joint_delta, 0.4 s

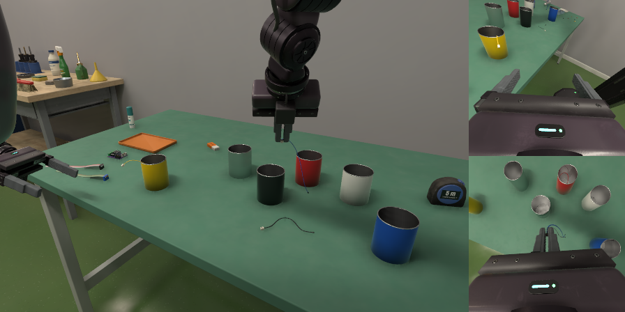R joints 38 103 -54 129 -47 -18 -58, 422 -402 218, 48 -6 -88, -13 -99 0, 5. L joints 66 46 -104 74 -27 56 -142, 467 107 104, -18 -91 -38, -98 14 14, 110. Torso joints 831. Camera -130 -308 421, 91 0 -41, -1 -100 -3

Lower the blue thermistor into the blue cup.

R490604432442602581470495 L500499500499500500500500
